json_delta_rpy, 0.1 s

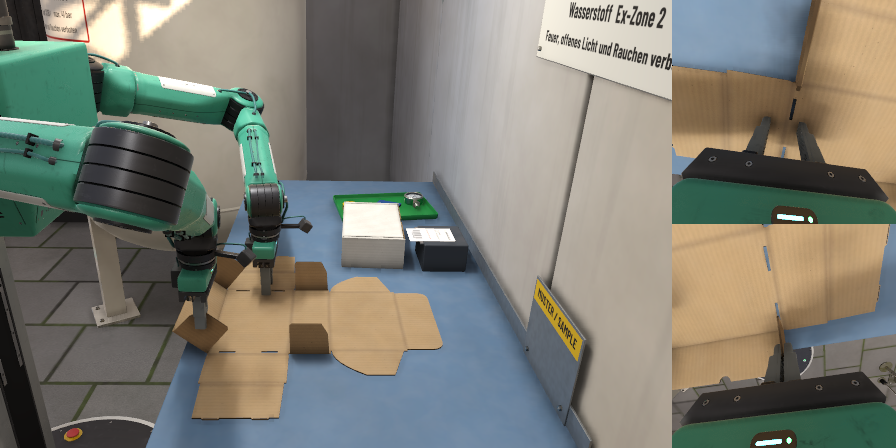R 393 -117 76, -3 -1 -100, 1 -100 1, 2. L 489 124 15, 0 -1 -100, 0 -100 1, 39. Base. Camera 619 -969 647, 2 92 -40, 100 -2 2

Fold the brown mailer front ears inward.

{"right": {"position": {"x": 7.1, "y": 0.4, "z": -0.7}, "rotation": {"roll": -0.1, "pitch": 5.7, "yaw": 0.0}, "grip": 0.00}}
